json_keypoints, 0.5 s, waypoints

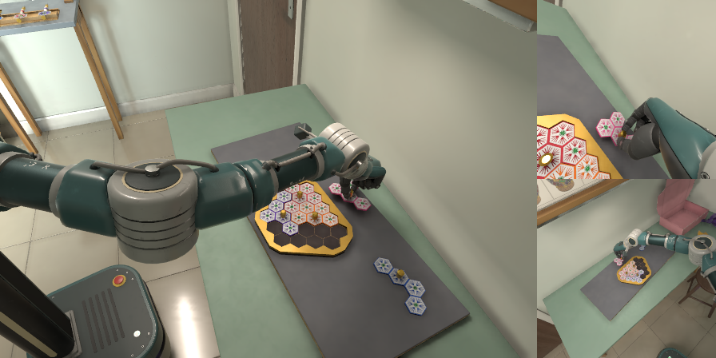R 711 -349 55, 0 0 -100, 97 24 0, 3, tips 15 34 124, 16 59 126, 6 44 72, -10 40 64, -21 39 57. Camera 281 -701 636, 36 59 -72, 86 -52 0
{"arm": {"points": [710.7, -348.8, 175.1, 699.8, -351.6, 55.1, 721.9, -346.2, 55.1], "thumb": [15.1, 33.7, 124.3], "index": [15.6, 59.2, 125.5], "middle": [6.1, 43.7, 71.6], "ring": [-9.9, 40.0, 63.5], "little": [-21.0, 39.3, 57.1]}}

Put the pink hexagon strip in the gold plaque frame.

{"arm": {"points": [684.2, -356.3, 190.0, 674.9, -352.6, 70.0, 693.5, -359.9, 70.0], "thumb": [15.2, 36.8, 124.5], "index": [15.7, 56.8, 124.8], "middle": [6.1, 43.7, 70.6], "ring": [-9.9, 41.0, 62.5], "little": [-21.0, 39.3, 57.3]}}
